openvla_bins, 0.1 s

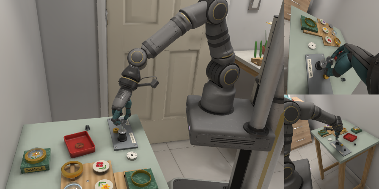R -67 93 863, -1 90 44, -57 35 -74, 13, tips 14 21 91, 14 57 92, 5 37 54. Base. Camera 1368, 4 -89 -45

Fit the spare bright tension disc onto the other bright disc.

128 130 129 128 128 128 0 128 128 128 128 128 128 128 128 128 128 128 128
